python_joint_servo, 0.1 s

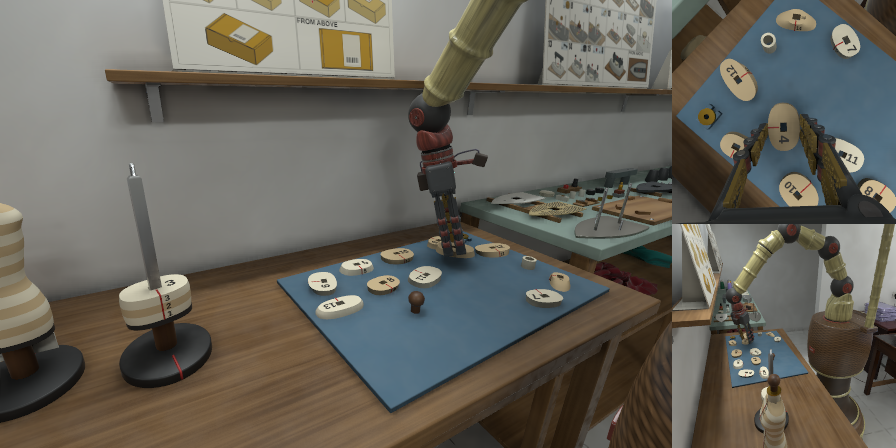R joints 10 27 33 82 -16 49 -36, 570 -151 60, -22 -17 -96, -61 79 0, 51. Torso joints 180. Camera 148 473 355, 76 -55 -34, -58 -81 1
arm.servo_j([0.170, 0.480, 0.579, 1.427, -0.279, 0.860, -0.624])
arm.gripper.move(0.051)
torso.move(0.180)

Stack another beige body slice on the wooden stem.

arm.servo_j([0.113, 0.436, 0.559, 1.442, -0.205, 0.941, -0.476])
arm.gripper.move(0.050)
